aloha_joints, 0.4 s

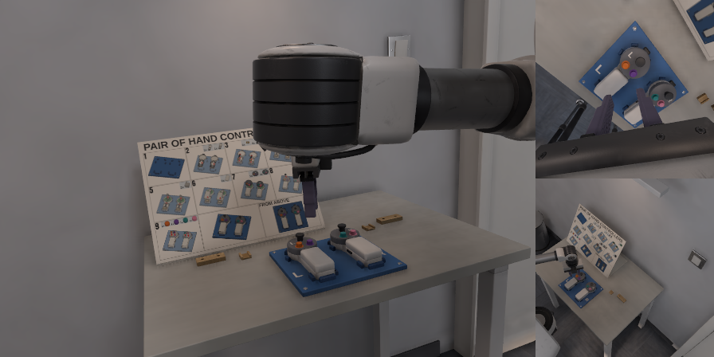R joints -94 95 87 122 84 90 -89, 584 218 128, 0 -1 -100, 87 -49 0, 37. Torso joints 587. Base. Camera -54 492 361, 93 -28 -23, -31 -95 -9
[-1.639, 1.654, 1.520, 2.133, 1.470, 1.566, -1.552, 0.33, 0.587, 0.000, 0.000, 0.000]

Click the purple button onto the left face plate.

[-1.666, 1.678, 1.480, 2.160, 1.431, 1.588, -1.556, 0.45, 0.587, 0.000, 0.000, 0.000]
